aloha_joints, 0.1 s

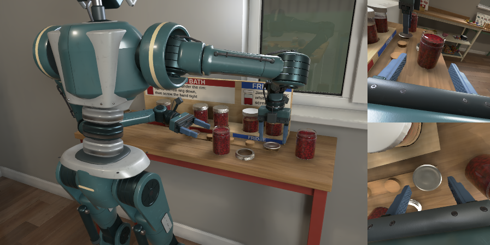R joints 66 74 -88 95 -98 70 -158, 409 -437 52, -1 0 -100, -1 -100 0, 76. L joints 16 6 -47 86 90 -52 102, 334 -170 73, -12 -98 -18, -99 12 0, 88. Torso joints 474. Base. Camera -659 -641 531, 82 45 -36, 47 -88 -5
[0.279, 0.106, -0.829, 1.504, 1.579, -0.907, 1.774, 0.80, 1.151, 1.300, -1.538, 1.655, -1.719, 1.218, -2.751, 0.70, 0.474, 0.000, 0.000, 0.000]

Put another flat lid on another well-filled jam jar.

[0.346, 0.161, -0.932, 1.508, 1.673, -0.817, 1.772, 0.80, 1.151, 1.301, -1.538, 1.655, -1.718, 1.218, -2.751, 0.70, 0.474, 0.000, 0.000, 0.000]
